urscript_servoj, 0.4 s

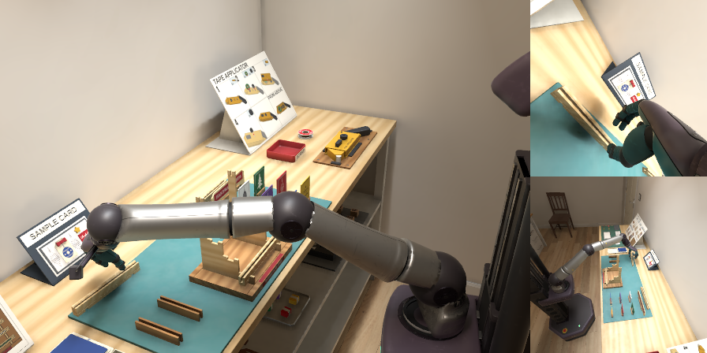R joints -17 61 1 29 -42 72 31, 776 92 71, -13 -43 -89, 96 -27 0, 32, tips 15 24 124, 24 70 125, 6 70 126, -10 40 66, -22 39 60. Torso joints 501. Base. Camera 160 902 796, 25 -84 -47, -96 -27 -2
servoj([-0.3046, 1.0708, 0.0103, 0.4992, -0.7328, 1.2639, 0.5408])
rq_move(171)
set_thumb([0.015, 0.024, 0.124])
set_index([0.024, 0.070, 0.125])
set_middle([0.006, 0.070, 0.126])
set_ring([-0.010, 0.040, 0.066])
set_little([-0.022, 0.039, 0.060])
set_torso([0.501])
set_base([0.000, 0.000, 0.0000])

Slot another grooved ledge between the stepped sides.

servoj([-0.3069, 1.0769, -0.0153, 0.6108, -0.7476, 1.1750, 0.6289])
